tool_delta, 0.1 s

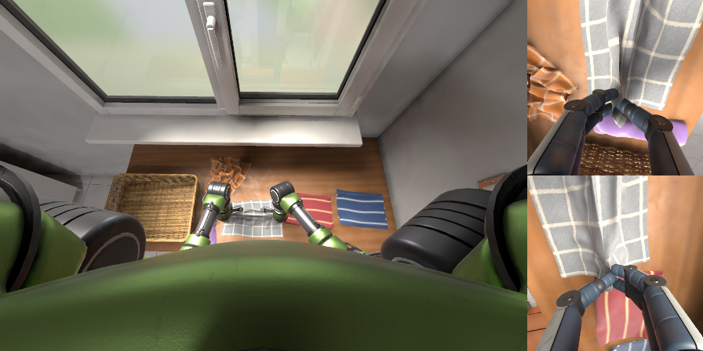R 72 965 179, 0 99 15, 0 -15 99, 0, tips 0 -8 145, 12 3 146, -12 3 147. L -173 974 182, 0 99 13, 0 13 -99, 0, tips 0 7 145, 12 -4 147, -12 -5 146. Base. Head 0 69. Camera 1054, 0 93 36, 100 0 0

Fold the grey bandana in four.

R500510474493500500500t500520489i500484492m500483491 L499492477507500500500t500477487i500519490m500517492 B500500500
